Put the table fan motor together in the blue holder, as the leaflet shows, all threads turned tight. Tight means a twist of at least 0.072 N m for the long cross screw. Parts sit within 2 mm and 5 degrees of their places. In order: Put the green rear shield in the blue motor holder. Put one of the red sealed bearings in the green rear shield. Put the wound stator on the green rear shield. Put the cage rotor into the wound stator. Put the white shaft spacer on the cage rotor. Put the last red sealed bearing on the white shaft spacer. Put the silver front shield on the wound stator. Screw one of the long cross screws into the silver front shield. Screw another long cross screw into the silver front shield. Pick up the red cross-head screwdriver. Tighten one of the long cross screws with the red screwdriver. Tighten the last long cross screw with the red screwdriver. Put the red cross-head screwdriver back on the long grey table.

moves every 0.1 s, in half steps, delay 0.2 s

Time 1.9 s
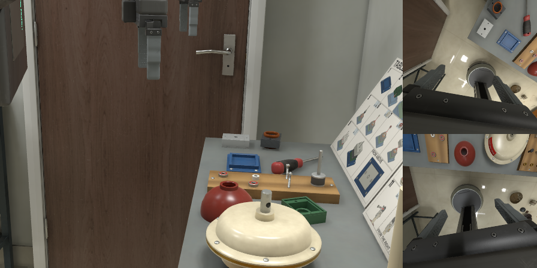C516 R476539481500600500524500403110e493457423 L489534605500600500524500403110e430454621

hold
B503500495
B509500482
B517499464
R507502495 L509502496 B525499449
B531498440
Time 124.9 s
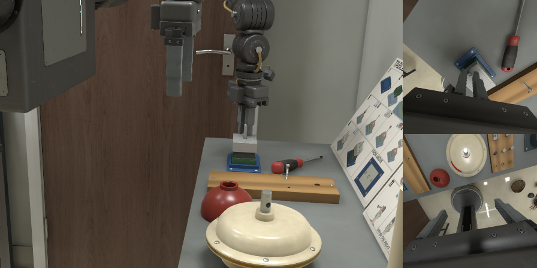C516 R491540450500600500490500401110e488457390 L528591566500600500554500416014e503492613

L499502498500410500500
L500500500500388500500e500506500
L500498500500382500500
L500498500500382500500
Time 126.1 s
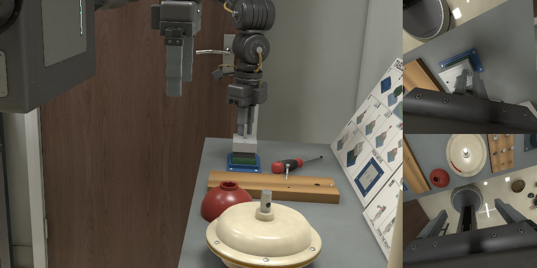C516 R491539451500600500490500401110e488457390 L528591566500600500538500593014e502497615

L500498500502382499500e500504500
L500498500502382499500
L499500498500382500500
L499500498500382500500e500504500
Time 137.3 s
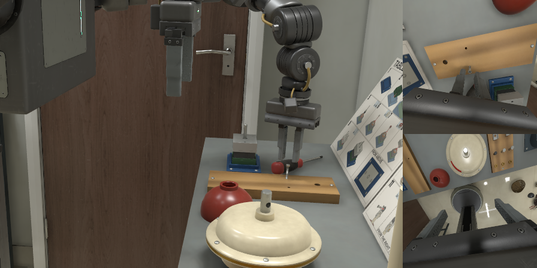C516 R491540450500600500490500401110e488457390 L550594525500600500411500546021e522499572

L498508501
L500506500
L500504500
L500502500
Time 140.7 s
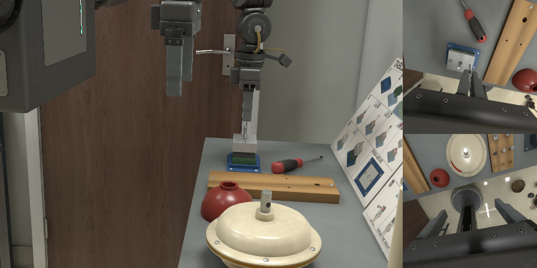C516 R491540450500600500490500401110e488457390 L527578552500600500495500400008e508487604

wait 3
L500506500
L499512498
L499512498
L500508500
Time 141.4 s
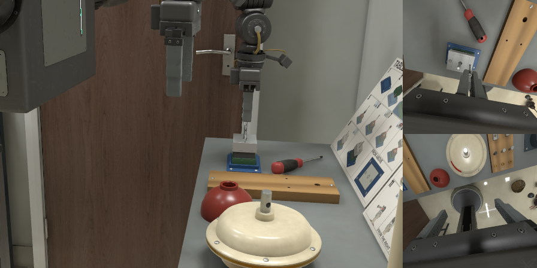C516 R491540450500600500490500401110e488457390 L527579552500600500495500400008e508488604

hold
L500500500
hold
hold
L500514500
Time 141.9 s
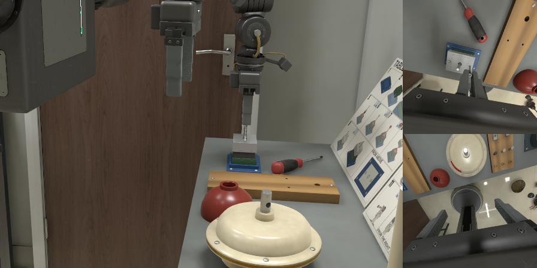C516 R491540450500600500490500401110e488457390 L527580552500600500495500400008e508489604

L500530500
L500544500
L500546500
L498538501
L500524500
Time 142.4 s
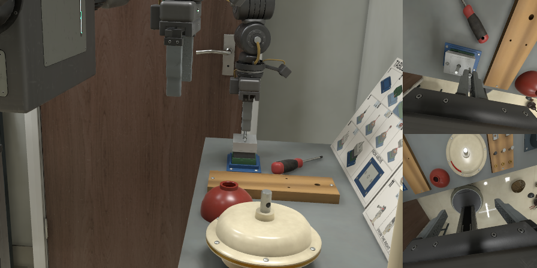C516 R491540451500600500490500401110e488457390 L528588552500600500495500400008e510494604

L500512500
L500506500
hold
hold
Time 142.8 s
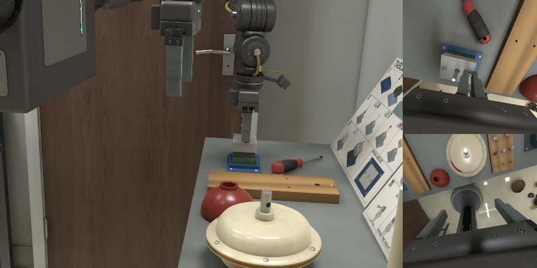C516 R491540451500600500490500401110e488457390 L527591552500600500495500400008e510496603

L500502500500546500500e503490491
L500502500500592500500
L500502500500616500500
L500502500500618500500
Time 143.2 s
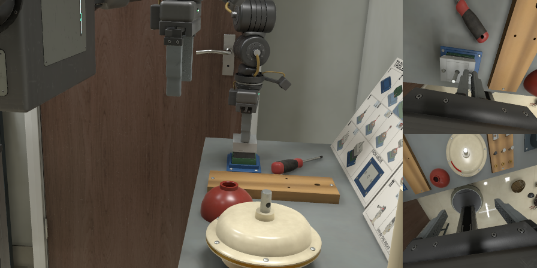C516 R491539450500600500490500401110e488457390 L527591552500600500466500406008e510495603

L500502500500620500500e501488494
L500502500500620500500
L500502500500620500500
L500502500500618500500e501486494
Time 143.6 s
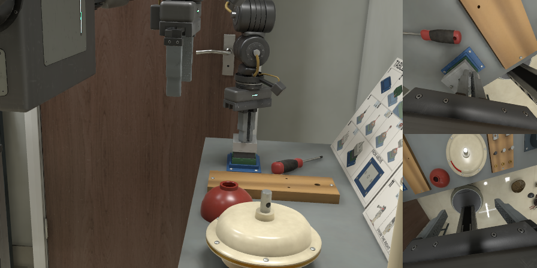C516 R491540451500600500490500401110e488457390 L527591552500600500407500462008e510493602

L500502500500620500500
L500502500500620500500
L500502500500618500500
L500502500500618500500e504488488
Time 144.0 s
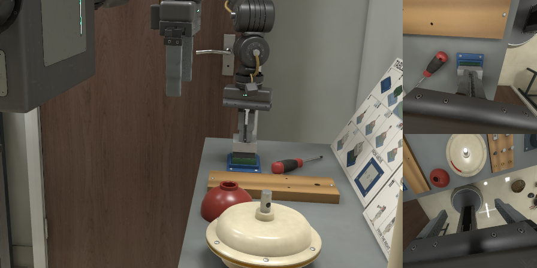C516 R491540450500600500490500401110e488457390 L527591552500600500410500543008e510491601

L500502500500618500500e501496497
L500502500500620500500e499508503
L500502500500620500500
L500502500500620500500
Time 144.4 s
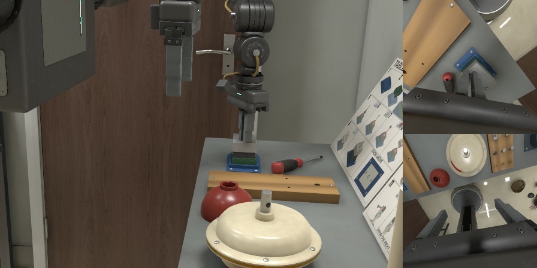C516 R491540450500600500490500401110e488457390 L527591552500600500471500596008e510490601

L500502500500618500500
L500502500500618500500e500504500
L500502500500620500500
L500502500500618500500
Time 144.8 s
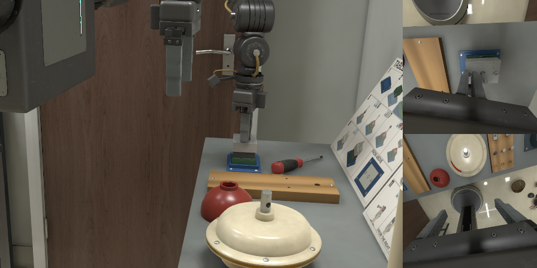C516 R491540450500600500490500401110e488457390 L527591552500600500552500585008e510490601

L500502500500618500500
L500502500500620500500
L500502500500618500500e502508499
L500502500500618500500
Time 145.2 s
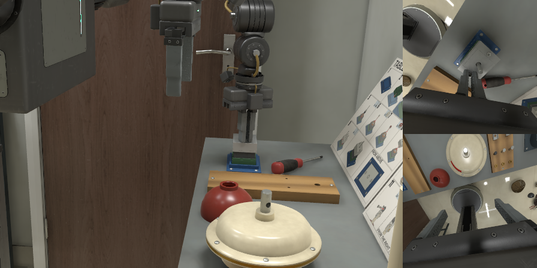C516 R491540450500600500490500401110e488457390 L527591552500600500598500519008e511489600

L500502500500618500500
L500502500501618502500
L500502500501618502500
L500502500500612500510
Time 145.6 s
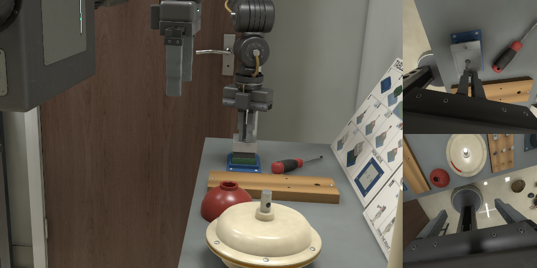C516 R491540450500600500490500401110e488457390 L527591552500600500581500441008e511489600

L500502500500572500506
L500502500500530500500
hold
L500500500500492500500
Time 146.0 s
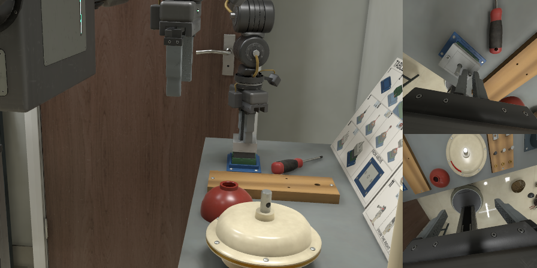C516 R491540451500600500490500401110e488457390 L527592552500600500539500408014e511488599

L500500500500454500500
L500498500500410500500
L500498500500386500500e499510503
L500500500500382500500
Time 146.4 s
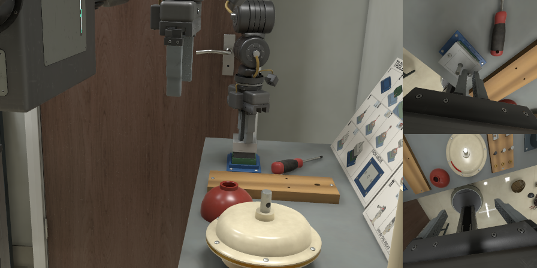C516 R491540450500600500490500401110e488457390 L528592552500600500565500424014e511490600

L499500498500380500500
L499500498500382500500e499510503
L500500500500382500500
L500500500500380500500
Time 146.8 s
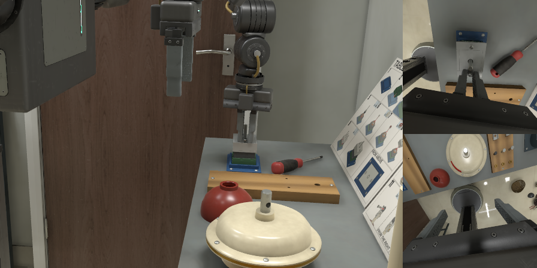C516 R491540450500600500490500401110e488457390 L527592552500600500600500497014e511492601

L500500500500380500500e497508507
L500500500502380499500
L500498500502380499500
L500498500502380499500
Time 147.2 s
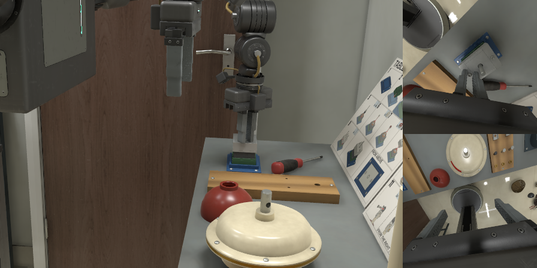C516 R491540451500600500490500401110e488457390 L528592552500600500570500572014e510494602

L498500501500380500500e499508503
L500500500500382500500
L500500500500382500500
L500500500500380500500
